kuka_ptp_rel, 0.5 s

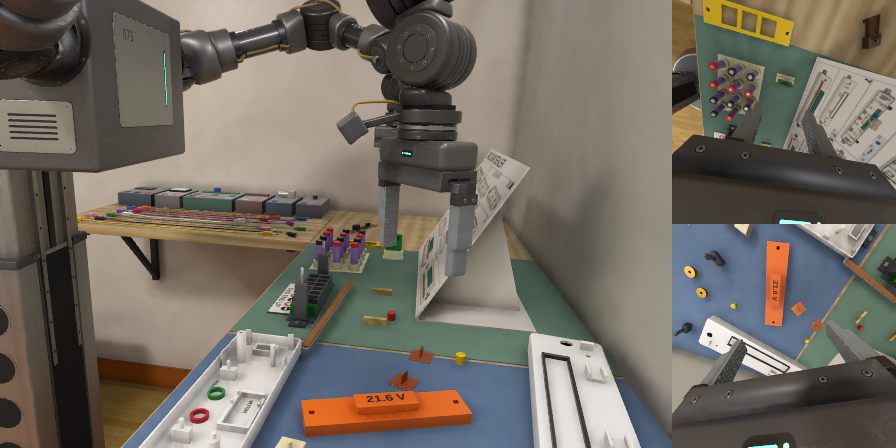R joints 116 33 -129 92 -66 20 116, 570 -321 193, 0 0 -100, -50 86 -1, 110. L joints 113 25 -126 85 -66 23 53, 595 265 194, 0 0 -100, 99 -10 0, 54. Torso joints 764. Camera 494 -833 337, -3 97 -23, 100 4 3

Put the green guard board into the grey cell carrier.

R: PTP_REL {A1 0.04, A2 0.05, A3 0.03, A4 0.14, A5 -0.01, A6 -0.06, A7 0.08}
L: PTP_REL {A1 -9.26, A2 -0.14, A3 0.23, A4 -3.13, A5 3.88, A6 -6.33, A7 -2.87}
